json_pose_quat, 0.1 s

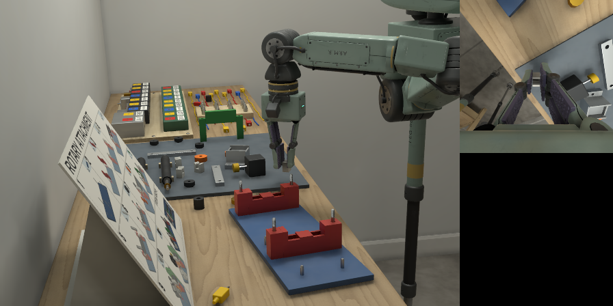R 582 92 67, 0 0 -100, 77 -63 0, 13. Base. Camera 1058 1336 483, -26 -92 -29, -96 29 -5
{"arm": {"position": [0.582, 0.092, 0.067], "rotation": [0.000, 0.904, 0.428, 0.002], "gripper": 0.013}, "base": [0.000, 0.000, 0.000]}

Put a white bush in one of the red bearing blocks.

{"arm": {"position": [0.596, 0.114, 0.089], "rotation": [0.000, 0.933, 0.359, 0.000], "gripper": 0.009}}
